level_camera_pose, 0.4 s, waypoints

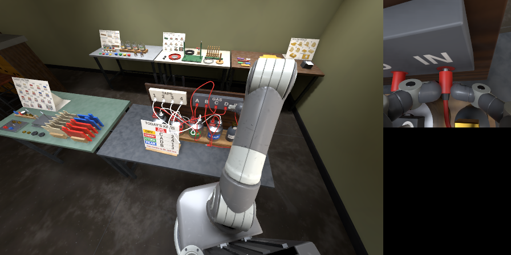R 335 676 717, -10 74 66, 92 32 -22, 10, tips 0 -19 158, 30 95 176, 0 14 160, -30 105 172. Base. Camera 1729, 0 77 64, 100 0 0
R584669429490574566592532478010t500500500i500500500m500500500r500500500 B500500500

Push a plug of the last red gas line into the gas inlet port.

R584669429490574566592532478009t500499500m500501500r500501500
